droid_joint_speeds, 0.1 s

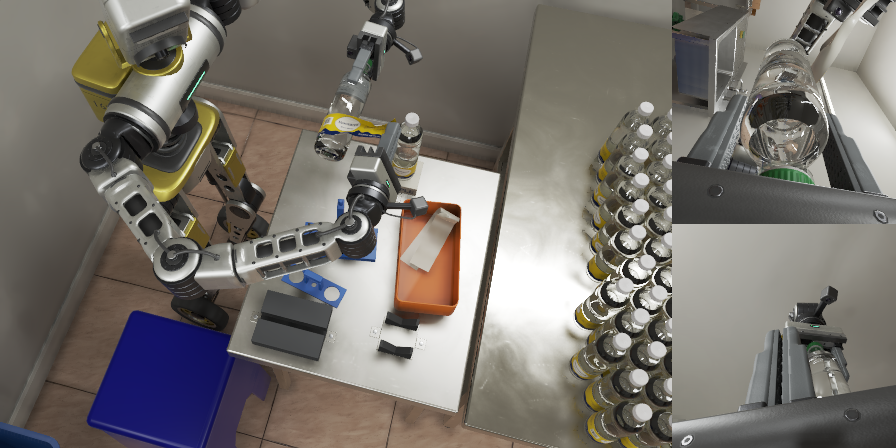R joints 103 35 -89 67 -1 61 -7, 537 -30 451, -5 100 -1, 35 1 -94, 1. L joints 97 63 -90 107 0 45 6, 422 81 379, 1 -100 0, 0 0 100, 57. Torso joints 480. Base. Camera 678 -643 1393, -16 40 -90, 93 37 0

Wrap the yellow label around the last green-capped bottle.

[0.00, -0.02, -0.04, -0.01, 0.03, -0.02, 0.15, 1.00, 0.00, 0.00, 0.00, 0.00, 0.00, 0.00, 0.00, 0.57, 0.000, 0.000, 0.000, 0.00]
